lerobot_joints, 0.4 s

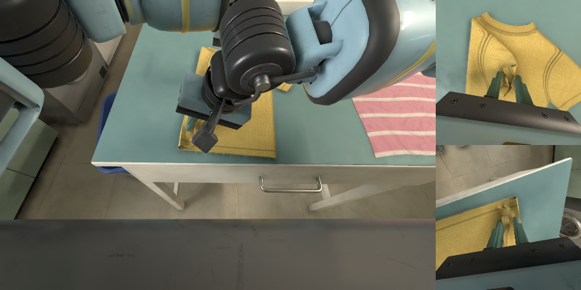R joints 131 22 -90 119 -97 68 -76, 431 42 829, 15 39 -91, 5 91 40, 21. L joints 134 -4 -96 60 88 -89 58, 620 -38 829, 19 11 -98, -8 -99 -13, 27. Torso joints 256. Base. Head 0 62. Camera 223 0 1137, 47 0 -88, 0 -100 0
{"right_j1.pos": 130.7, "right_j2.pos": 21.9, "right_j3.pos": -89.8, "right_j4.pos": 118.8, "right_j5.pos": -97.4, "right_j6.pos": 67.8, "right_j7.pos": -76.2, "right_grip.pos": 19, "left_j1.pos": 134.4, "left_j2.pos": -3.9, "left_j3.pos": -96.5, "left_j4.pos": 59.9, "left_j5.pos": 88.0, "left_j6.pos": -89.0, "left_j7.pos": 58.0, "left_grip.pos": 25, "t1.pos": 255.9, "forward.pos": 0.0, "left.pos": 0.0, "turn_left.pos": 0.0, "pan.pos": -0.1, "tilt.pos": 61.9}

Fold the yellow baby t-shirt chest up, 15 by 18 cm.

{"right_j1.pos": 133.2, "right_j2.pos": 19.5, "right_j3.pos": -90.9, "right_j4.pos": 117.3, "right_j5.pos": -94.2, "right_j6.pos": 73.4, "right_j7.pos": -75.8, "right_grip.pos": 20, "left_j1.pos": 133.6, "left_j2.pos": -4.6, "left_j3.pos": -94.8, "left_j4.pos": 59.3, "left_j5.pos": 88.1, "left_j6.pos": -87.2, "left_j7.pos": 57.6, "left_grip.pos": 27, "t1.pos": 255.9, "forward.pos": 0.0, "left.pos": 0.0, "turn_left.pos": 0.0, "pan.pos": -0.1, "tilt.pos": 61.8}
